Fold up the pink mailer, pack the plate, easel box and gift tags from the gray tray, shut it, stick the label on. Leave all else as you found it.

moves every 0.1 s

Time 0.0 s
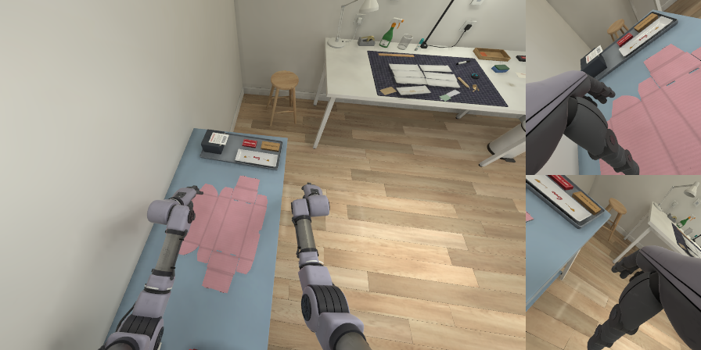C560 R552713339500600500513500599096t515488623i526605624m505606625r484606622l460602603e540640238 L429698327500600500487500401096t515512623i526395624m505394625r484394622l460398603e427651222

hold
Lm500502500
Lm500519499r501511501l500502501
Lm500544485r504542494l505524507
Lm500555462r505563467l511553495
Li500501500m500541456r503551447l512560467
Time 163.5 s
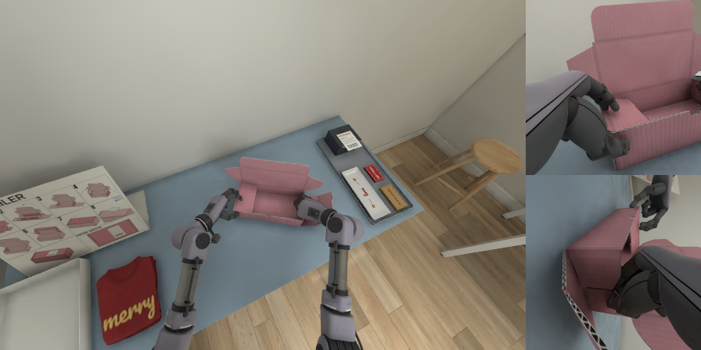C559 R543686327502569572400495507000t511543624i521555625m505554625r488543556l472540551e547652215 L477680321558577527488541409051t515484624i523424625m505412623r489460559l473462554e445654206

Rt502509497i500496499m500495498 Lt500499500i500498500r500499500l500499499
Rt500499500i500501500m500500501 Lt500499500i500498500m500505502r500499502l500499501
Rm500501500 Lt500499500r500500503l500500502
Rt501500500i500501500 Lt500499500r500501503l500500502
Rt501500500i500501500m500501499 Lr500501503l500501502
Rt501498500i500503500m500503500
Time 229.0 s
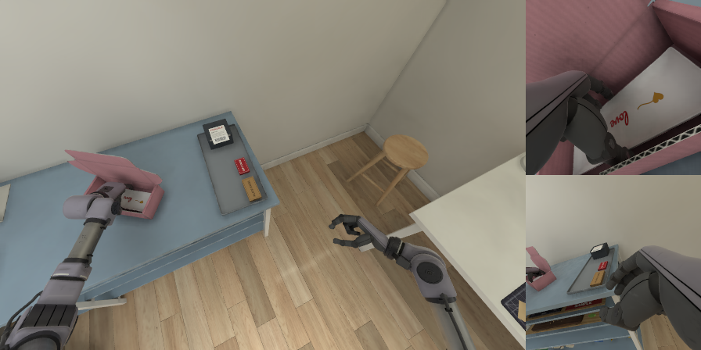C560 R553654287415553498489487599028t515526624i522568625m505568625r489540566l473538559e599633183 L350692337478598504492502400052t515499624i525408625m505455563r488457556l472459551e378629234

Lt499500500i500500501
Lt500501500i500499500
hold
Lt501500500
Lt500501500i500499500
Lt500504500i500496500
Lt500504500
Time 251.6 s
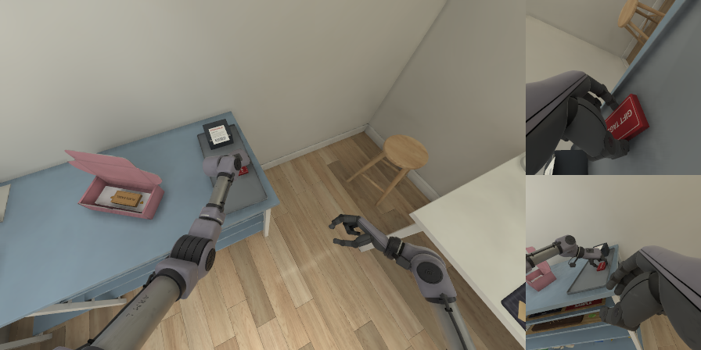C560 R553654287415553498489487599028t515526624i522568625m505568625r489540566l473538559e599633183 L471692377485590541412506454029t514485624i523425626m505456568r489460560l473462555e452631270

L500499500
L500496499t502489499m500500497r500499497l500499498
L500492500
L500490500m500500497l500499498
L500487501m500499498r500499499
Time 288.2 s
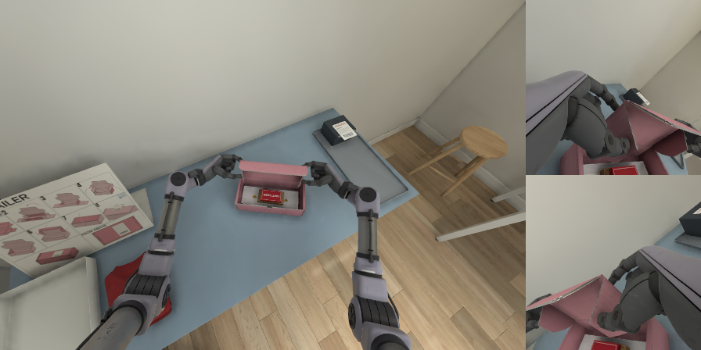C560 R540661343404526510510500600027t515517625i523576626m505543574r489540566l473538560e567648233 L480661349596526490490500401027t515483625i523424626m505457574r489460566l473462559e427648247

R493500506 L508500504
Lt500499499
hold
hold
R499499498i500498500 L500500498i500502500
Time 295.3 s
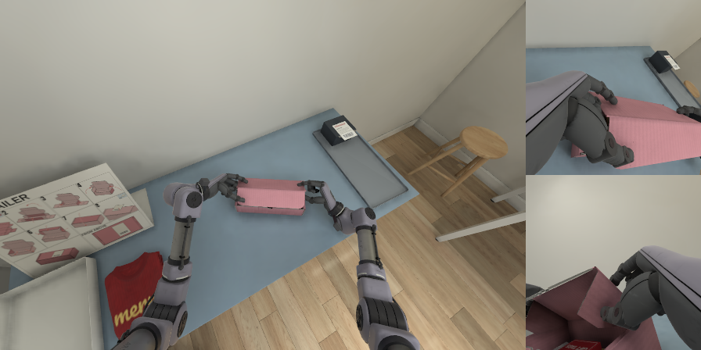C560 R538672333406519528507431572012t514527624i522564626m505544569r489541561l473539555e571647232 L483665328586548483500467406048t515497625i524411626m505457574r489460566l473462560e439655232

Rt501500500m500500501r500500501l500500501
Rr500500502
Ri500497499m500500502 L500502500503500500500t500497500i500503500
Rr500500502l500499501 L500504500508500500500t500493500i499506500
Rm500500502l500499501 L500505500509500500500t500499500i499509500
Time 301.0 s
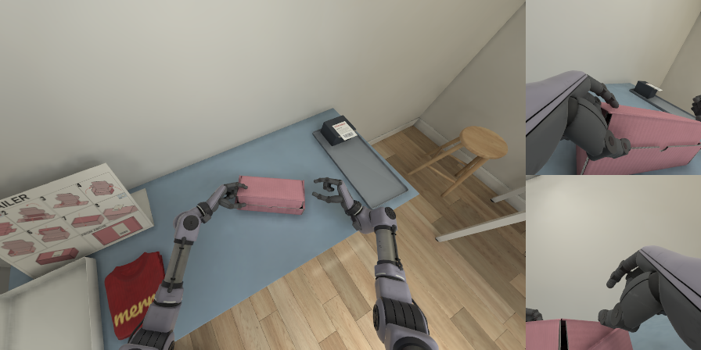C560 R552668332406519527507432573021t515521625i523572626m505543574r489540566l473538560e580644232 L482676326588547509499521402032t516485624i524419626m505456573r489459565l473462559e434657217

L499501493486499503500t500506500i500498500
L499503493489499504500t500507500i501495500m500500501r500500501
L500506493493499506500t499504500i500497499l500500501
L500508494497499507500
L500510494499500507500
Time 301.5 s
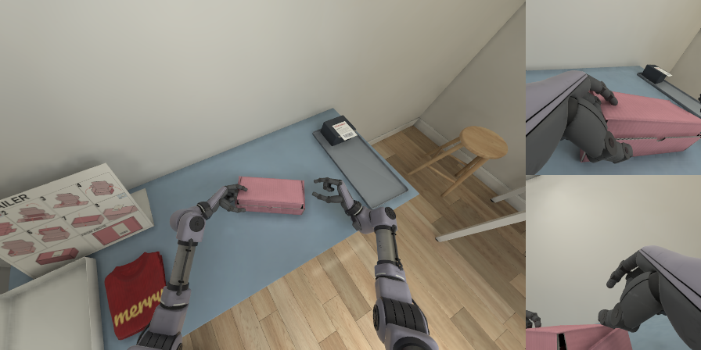C560 R552668332406519527507432573021t515521625i523572626m505543574r489540566l473538560e580644232 L482677323583555503500504400042t515492625i524412625m505456574r489459566l473462559e439657216

L500510494500500507500i500503500
L500510495500500505500
L500510496i499505500
L500509497i499506500
L500507498i499507500
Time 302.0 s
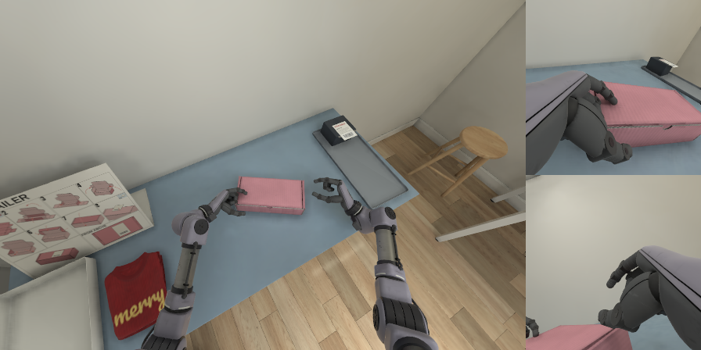C560 R552668332406519527507432573021t515521625i523572626m505543574r489540566l473538560e580644232 L481682321579561503500505400042t515492625i524412625m505456574r489459566l473462560e441657214

L501506498i499507500
hold
L501503499i499506501
hold
hold
hold
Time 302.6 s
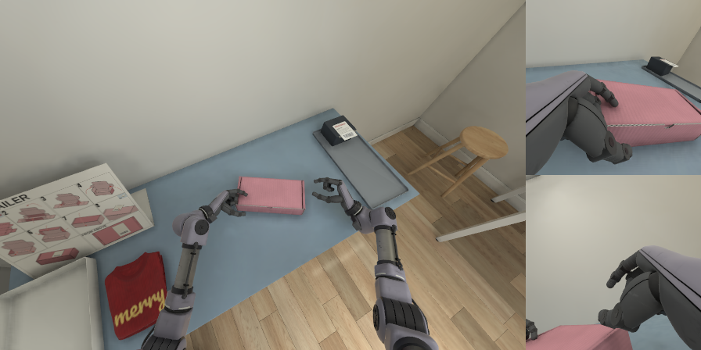C560 R552668332406519527507432573021t515521625i523572626m505543574r489540566l473538560e580644232 L481683322579561504501505400040t515491625i524416626m505456574r489459566l473462560e441657213

R501497491502497493500 L501500499
R502494482504495486500 L501496500
R503494478504494483500 L502492503499501498500
R503494480505494483500 L500488505500501495500i500498500
R502492482505494483500 L494483505500501493500i500496500
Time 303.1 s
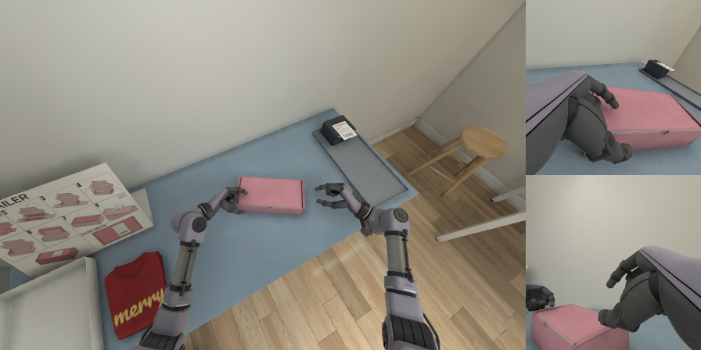C560 R553666323412542521482428567021t515521625i523572626m505543574r489540566l473538560e584646223 L481678323582557502500504400039t515491625i524419626m505456574r489459566l473462560e440657215

R501493480505494483500 L489480502499501493500
R501494479505494484500 L485479498500501495500
R502493480505494483500 L484478495502500498500
R501493480505494483500 L487482491505498502500
R501494479505495483500 L492487487508497506500
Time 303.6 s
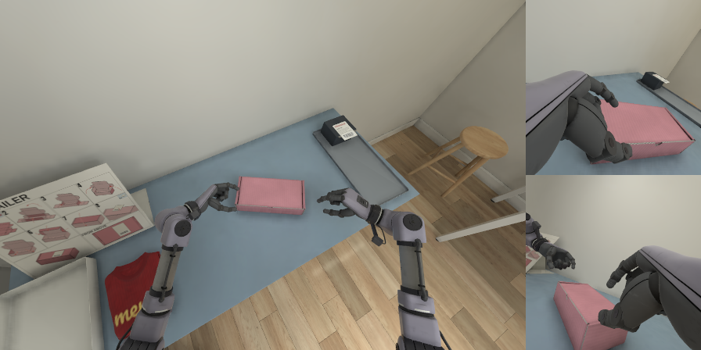C560 R555663313426565518454432557021t515521625i523572626m505543574r489540566l473538560e589647213 L475668321584553504500507400040t515491625i524416626m505456574r489459566l473462560e428656213

R501494479505494483500 L495491485510497508500
R502493479505494483500 L496491485510497509500
R501493480505494484500 L495491486509497509500
R501494479504494483500 L495491485509497508500
R500495479504494483500 L495492485509497508500
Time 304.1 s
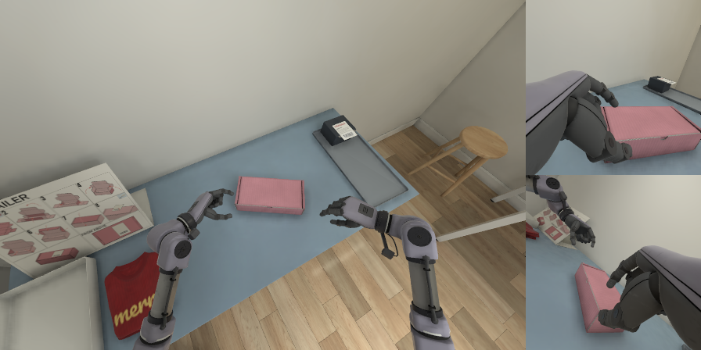C560 R556661300451585518427448544021t515521625i523572626m505543574r489540566l473538560e594646205 L471663313573565521504527404040t515491625i524416626m505456574r489459566l473462560e432656201

R500494480505494484500 L495491486509497509500
R501494480505494483500 L496491486510497509500
R501495480505494483500 L496492486509497508500
R500495479505494483500 L495492485509497508500
R500495480504495485500 L495492486509497508500
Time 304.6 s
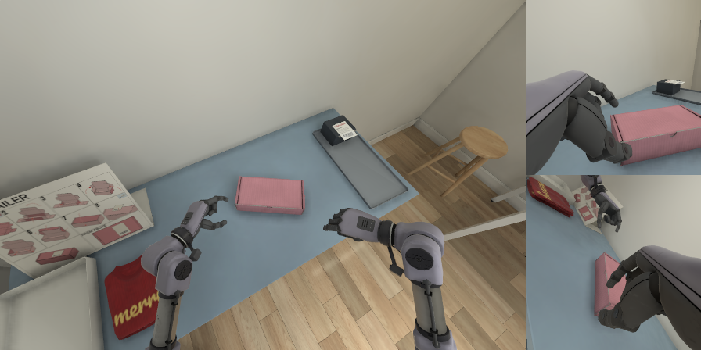C560 R558658289478595523409471531021t515521625i523572626m505543574r489540566l473538560e594646198 L468658305560571537503544410040t515491625i524416626m505456574r489459566l473462560e440654188

R500497488502497491500 L497495492506498505500
R500499497 L500498498
hold
R500500500500500500500
hold
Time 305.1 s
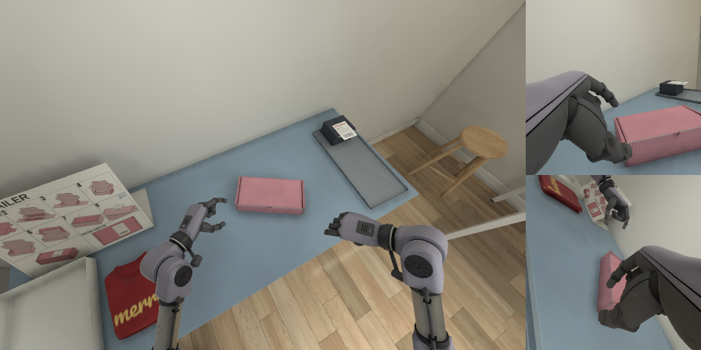C560 R558657287483596524408476529021t515521625i523572626m505543574r489540566l473538560e593647197 L467657304558571540503547412040t515491625i524416626m505456574r489459566l473462560e443653184

hold
hold
B500498500
B501495502
B503489503
B505483505
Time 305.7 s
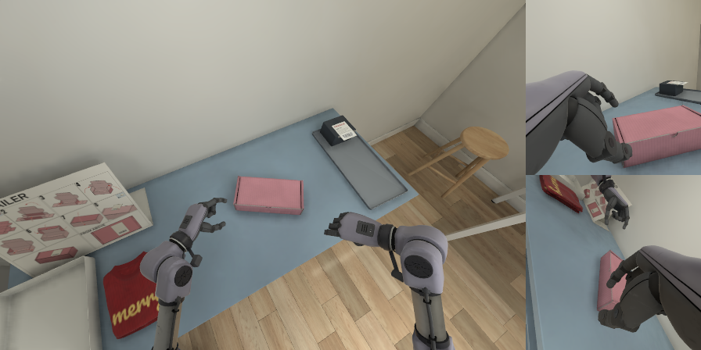C560 R559657287482595524408476529021t515521625i523572626m505543574r489540566l473538560e593647197 L468657304558571540503547412040t515491625i524416626m505456574r489459566l473462560e443653185

B506478507
B507472509
B509467510
B510462511
B512458513
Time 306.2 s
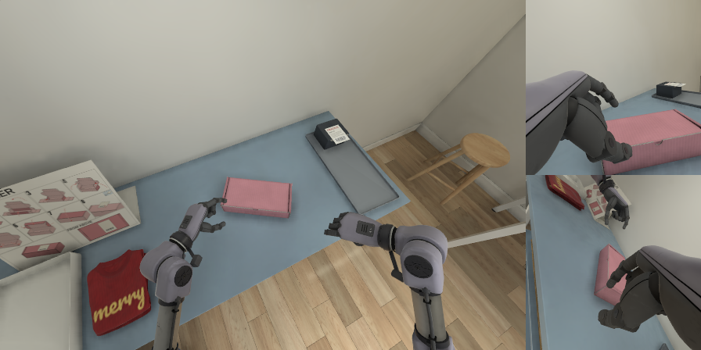C560 R557657285483596524408476530021t515521625i523572626m505543574r489540566l473538560e592647194 L467657302558571540503547412040t515491625i524416626m505456574r489459566l473462560e441652183

B513454514
B514449516
B515446517
B516442518
B517439519
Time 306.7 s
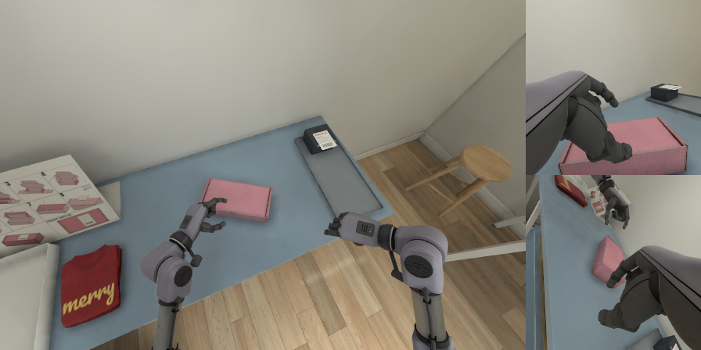C559 R559655288483596524408476530021t515521625i523572626m505543574r489540566l473538560e591644196 L469655306558571540502547412040t515491625i524416626m505456574r489459566l473462560e440650186

B517436519
B518434520
B519432521
B519431521
B520430521
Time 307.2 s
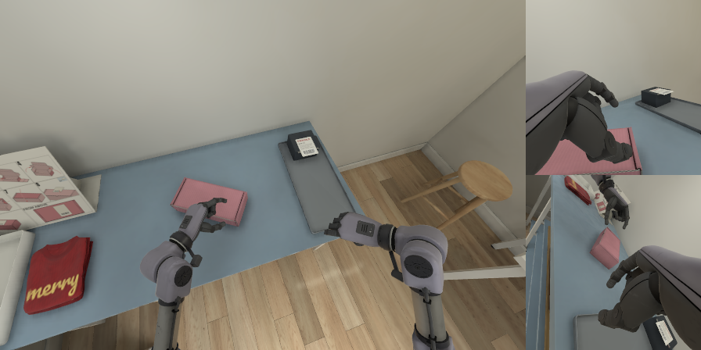C560 R557658283482596524407476528021t515521625i523572626m505543574r489540566l473538560e590647191 L466658299557571541504547412040t515491625i524416626m505456574r489459566l473462560e439653179

B520430522
B519431522
B519432521
B519431521
B519432521
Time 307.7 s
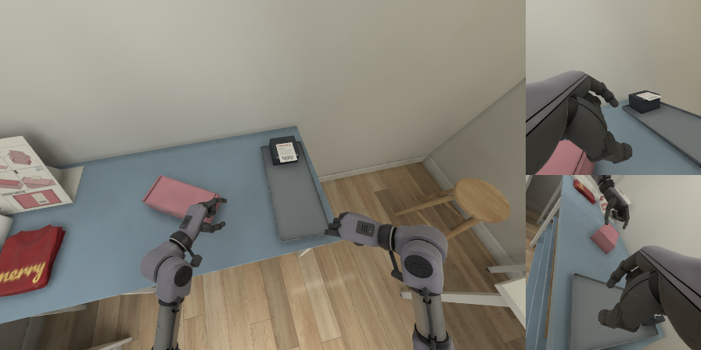C560 R562656285482596524407476528021t515521625i523572626m505543574r489540566l473538560e594646194 L471656301557571541504547412040t515491625i524416626m505456574r489459566l473462560e444651181

B519433520
B518436519
B516441518
B516443518
B515447517
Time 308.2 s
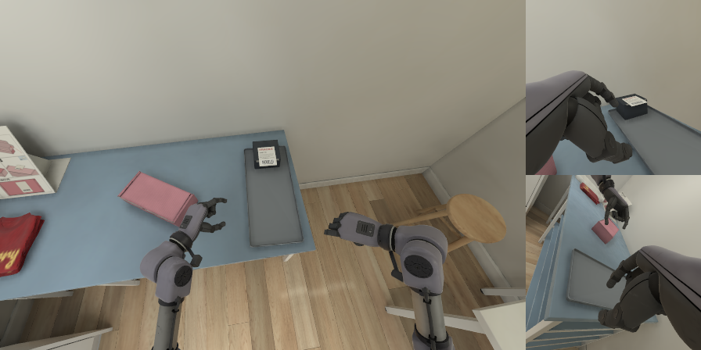C561 R559655286482596524407476529021t515521625i523572626m505543574r489540566l473538560e592645195 L469655303558571540503547412040t515491625i524416626m505456574r489459566l473462560e441650183

B513451515
B512454514
B511458513
B510463511
B508470509
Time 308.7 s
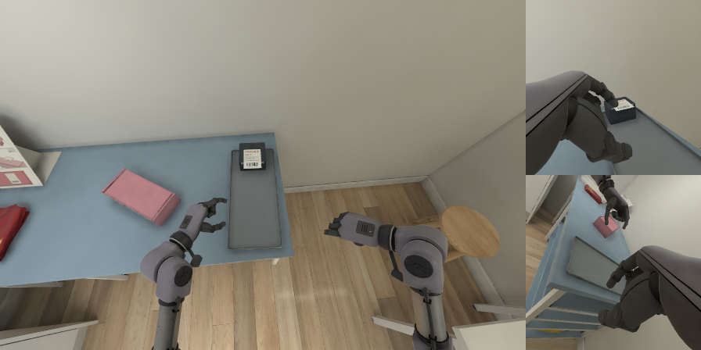C561 R557658284483596524407476529021t515521625i523572626m505543574r489540566l473538560e592648194 L466658301558571540503547412040t515491625i524416626m505456574r489459566l473462560e441653181

B507474508
B506480506
B504485505
B502491503
B501496501
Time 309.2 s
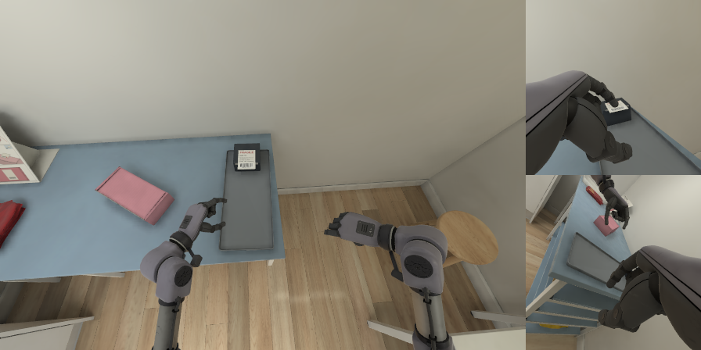C560 R560657288482596524407476529021t515521625i523572626m505543574r489540566l473538560e595647198 L469658305558571540503547412040t515491625i524416626m505456574r489459566l473462560e444653185

hold
hold
hold
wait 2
Lt500501500i500499500m500500501
Lt500505500i501494500m500500509
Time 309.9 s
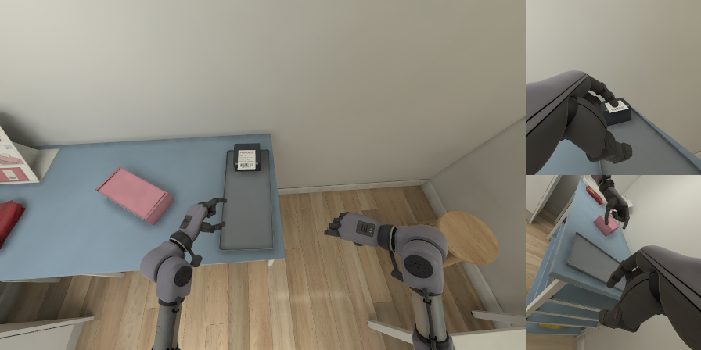C560 R559657288482596524407476529021t515521625i523572626m505543574r489540566l473538560e595647198 L469658305558571540503547412040t515491625i524416626m505456574r489459566l473462560e444653185

Lt500512500i501489500m500491530
Lt500517499i502483499m500462547
Lt500516498i502484498m500447540
Li501490498m500450520
Lm500470503
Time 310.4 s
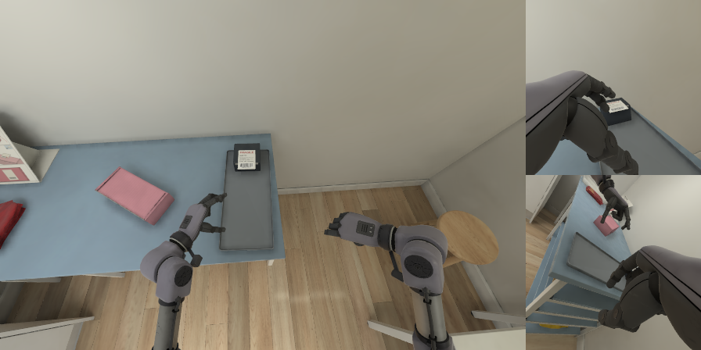C560 R559657288482596524407476529021t515521625i523572626m505543574r489540566l473538560e595647198 L469658305558571540503547412094t515511623i526395625m505407626r489459566l473462560e444653185

Lm500486499
hold
L500501507t500492501i499506501m500503500
L501503527t500489501i499509501m500508500
L501504546t500487501i499511501m500511500
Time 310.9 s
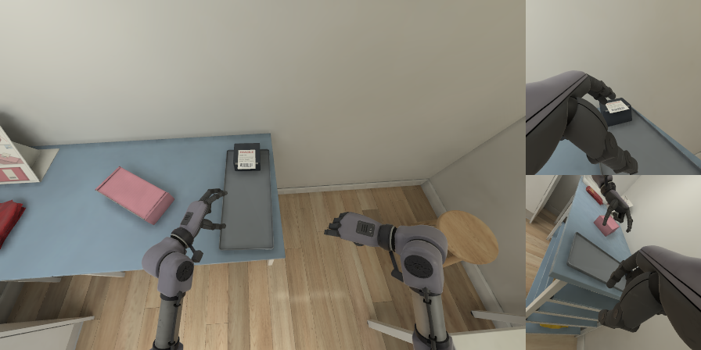C560 R559657288482596524407476529021t515521625i523572626m505543574r489540566l473538560e595647198 L469658307558571540504547412095t515508624i526398625m505396625r489459566l473462560e444654190

L502504555t500489500i499510500m500511500
L502504553t500489500i499510500m500511500
L502505554500501500500t500489500i499511500m500511500
L501504554t500488500i499511500m500511500
L501504555t500488500i499511500m500511500
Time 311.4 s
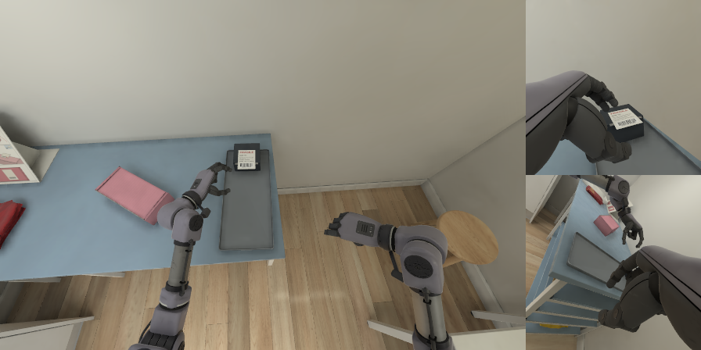C560 R559657288482596524407476529021t515521625i523572626m505543574r489540566l473538560e595647198 L470661337559571539502547412060t515490624i524416626m505414625r489459566l473462560e441657220

L502504546t500489500i499511500m500511500
L501503525t500491500i499511500m500511500
Lt500493500i500505500m500510500
Lt500498500i500505500m500505500
Lt500498500m500503500
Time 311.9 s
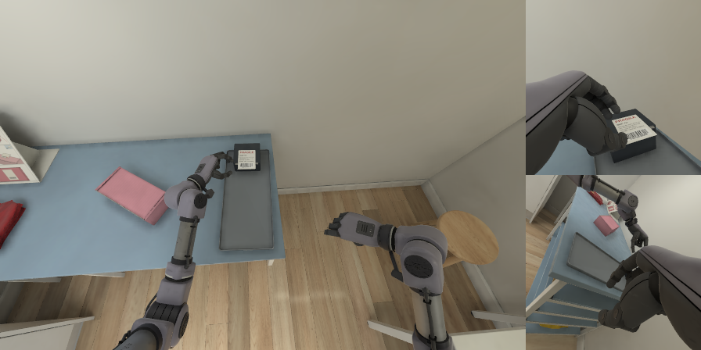C560 R559657288482596524407476529021t515521625i523572626m505543574r489540566l473538560e595647198 L470662352558571539502547412029t515475624i523430626m505431625r489459566l473462560e442655232

Lt500497499i500504499m500502499
Lt500501500i500501500m500501500
L506506500505500501500t500498500i500501500m500502500
L514515501512500501500t500496500i500502500m500502500l500500499
L518520500517500500500t500501500i500501500m500500501l500501500
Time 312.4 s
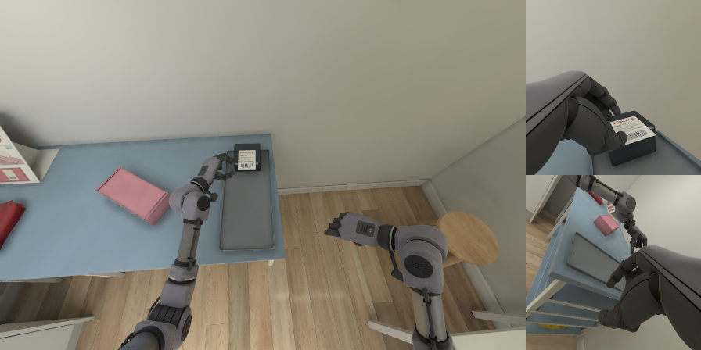C560 R559657288482596524407476529021t515521625i523572626m505543574r489540566l473538560e595647198 L473665353558568545502555416024t515473624i522434625m505434625r489459566l473462559e445655230

L518520500518500500500t500501500i500499500m500499500
L515519501516500500500t500501500i500499500m500499500
L513517502513500500500m500501500
L511515502512499500500m500501500l500499500
L508513506509499500500
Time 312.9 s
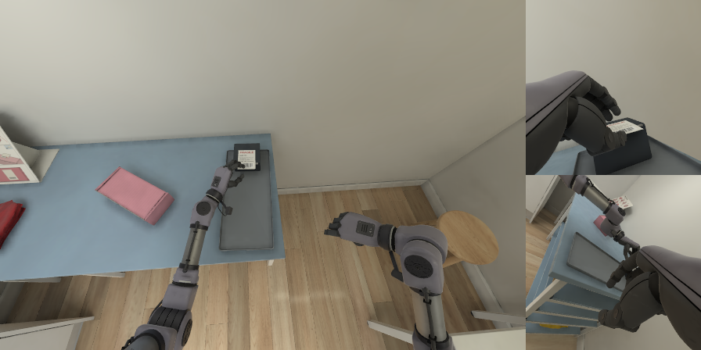C560 R559657288482596524407476529021t515521625i523572626m505543574r489540566l473538560e595647198 L480674354557554562502574433025t515473624i522434625m505433625r489459566l473463560e444656229

L505511511505500501500
L502507514
L500506514501501500500
L499504513
L499502511
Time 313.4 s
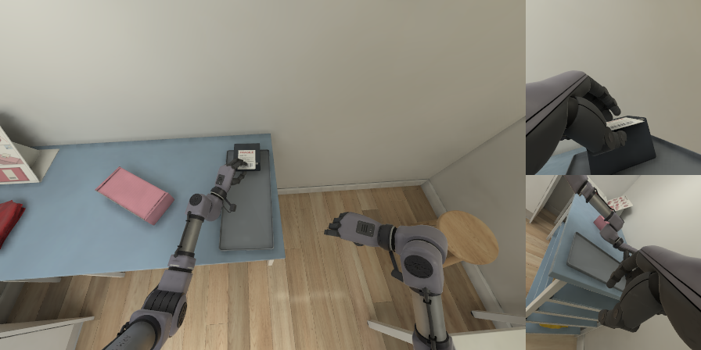C560 R559657288482596524407476529021t515521625i523572626m505543574r489540566l473538560e595647198 L482679361557550566502579439024t515473624i522434625m505434625r489459566l473462560e440653238

L500501507
hold
hold
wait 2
Lt500499500i500502500m500503500
Lt500497500i500505500m500505500
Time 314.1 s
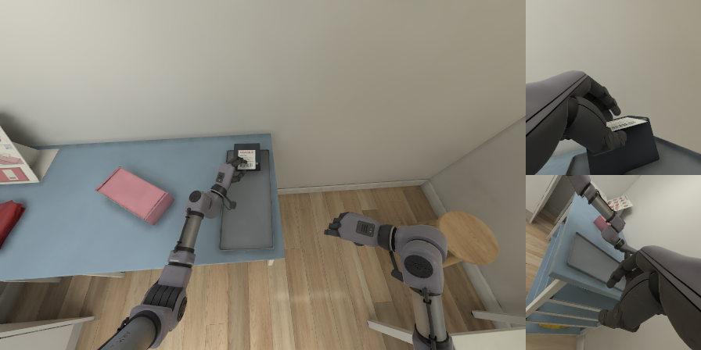C560 R559657288482596524407476529021t515521625i523572626m505543574r489540566l473538560e595647198 L482679363557550566502579439023t515473624i522434625m505434625r489459566l473462560e440652240

Lm500505500
Lt500497501i500505500m500505500
Lt500497501i500505500m500505500
Lt500496500i500505500m500505500
Lt500494500i500505500m500505500
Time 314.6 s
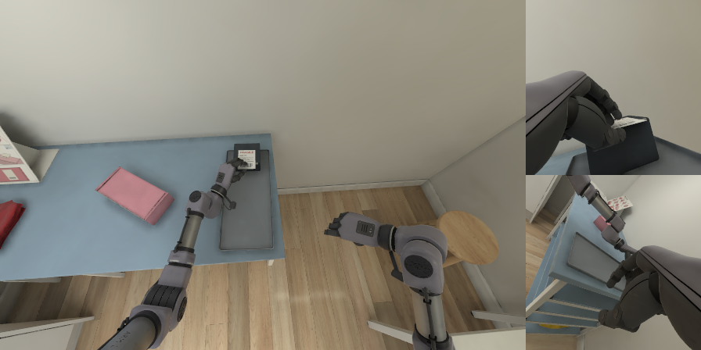C560 R559657288482596524407476529021t515521625i523572626m505543574r489540566l473538560e595647198 L482679363557550566502579439011t515468625i521442625m505443625r489459566l473462560e440652240

Lt500494500i500505500m500505500
Lt500495500i499505500m500505500
Lt500498499i500501500m500502499
Lt501494498i500502499m500504498r500500499l500500499
Lt501489496i500503498m500506496r500500497l500500497
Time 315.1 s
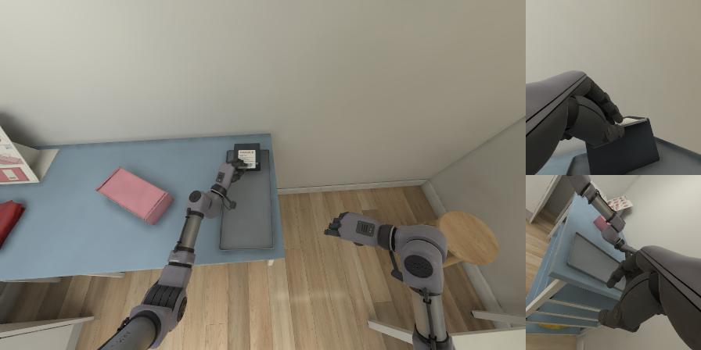C560 R559657288482596524407476529021t515521625i523572626m505543574r489540566l473538560e595647198 L482679363557550566502579439002t515463624i521447625m505445626r489459566l473462559e440652240

Lt501488496i500505498m500507496
Lt501491497m500508496r500500497
L500500499t501491497i500504498m500510496r500500497l500500498
L500496499l500500498
L500492498m500509496r500500497l500500498
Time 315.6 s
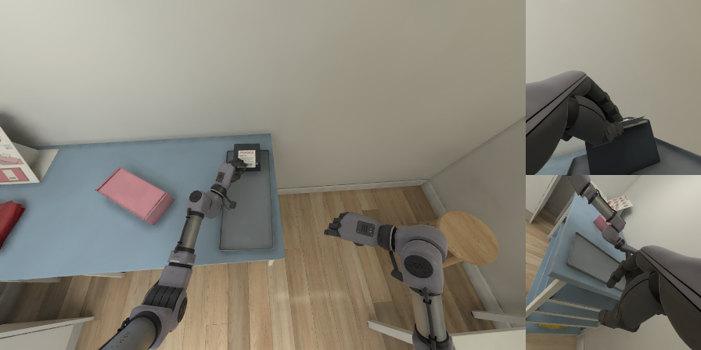C560 R559657288482595524407476529021t515521625i523572626m505543574r489540566l473538560e595647198 L482677363557550566502579439000t515460623i521448624m505446626r489459561l473462555e440653240

L500490497i500505498m500507496l500500498
L500487495m500506497r500499497l500499498
L501481491t500496499i500504499m500502499l500499498
L501476487r500499498l500499498
L501472484r500499498
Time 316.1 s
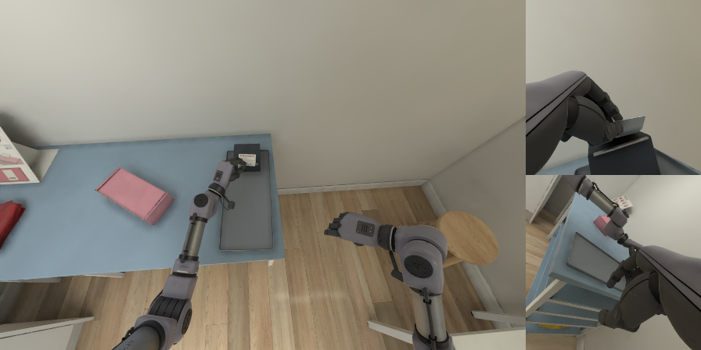C560 R559657288482596524407476529021t515521625i523572626m505543574r489540566l473538560e595647198 L482669359557550566502579439000t515460624i521448624m505449624r488458557l473461552e444655233

L500472483t500494498l500499499
L500472483t500492497i500505498m500502499r500499499l500499499
L500477486t500493498
L500488493t500495498i500504498m500501499
hold
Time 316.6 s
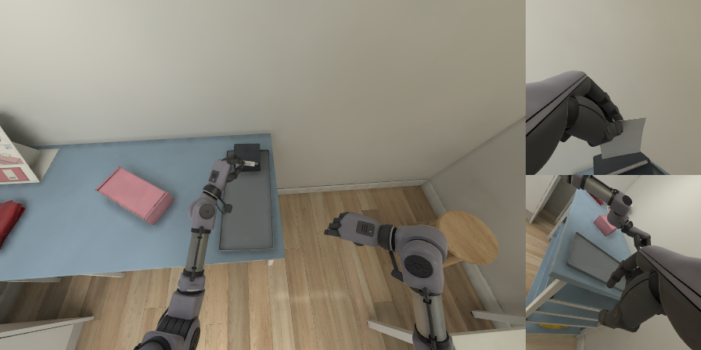C560 R559657288482596524407476529021t515521625i523572626m505543574r489540566l473538560e595647198 L482656351557550566502579438000t515460624i521449624m505448625r488457555l472460551e450656224

hold
hold
Rt502501500i500502500m500500501
Rt523512499i501514500m500500512r500499504
Rt545532488i504545492m500520541r500502524l500500511
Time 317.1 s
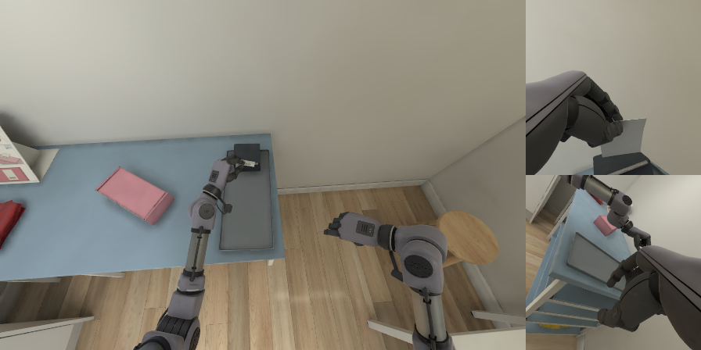C560 R559657288482596524407476529021t517522625i523573626m505543575r489540566l473538560e595647198 L482656351557550566502579439000t515460623i521449624m505448624r488457555l472460551e450656225

Rt549552471i506556482m500570548r498536551l497516536
Rt526562458i506551474m500602518r493589538l489557541
Rt494554461i503526483m500584490r492595510l483582513
Rt486532477i501510491r494564484l486567489
Rt490512491i501506493m500512490r498521487
